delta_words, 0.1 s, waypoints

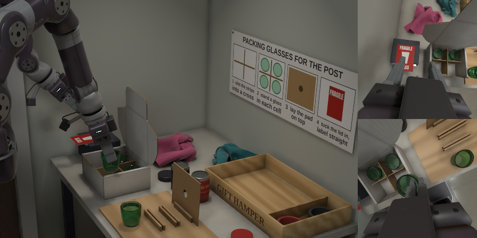R -186 692 1494, 29 95 11, 20 5 -98, 8. L -311 632 1732, 60 75 26, 41 -1 -91, 57. Base. Camera 838, 0 36 93, 100 -1 0

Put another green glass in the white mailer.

R left 22 down 3 away 62 tipaway 1 ccw 9 tipleft 1 close 8 L near 1 tipaway 0 B500500500
